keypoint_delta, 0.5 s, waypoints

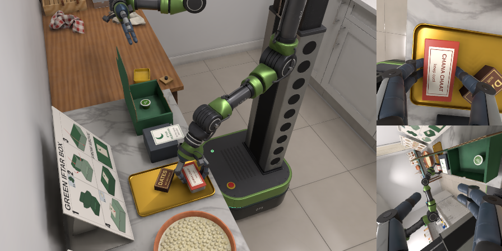R -231 717 1216, 37 44 -82, 1 88 47, 71, tips 0 -45 145, 12 44 146, -12 43 146. L 21 989 710, 9 97 -22, -93 0 -38, 51, tips 0 35 146, 12 -33 147, -12 -33 147. Base. Camera 1837, 0 72 70, 100 0 0

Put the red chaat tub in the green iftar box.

R500500500500496498500504502t500500500i500500500m500500500 L498459506512500508483500488t500482495i500514497m500513496 B500500500
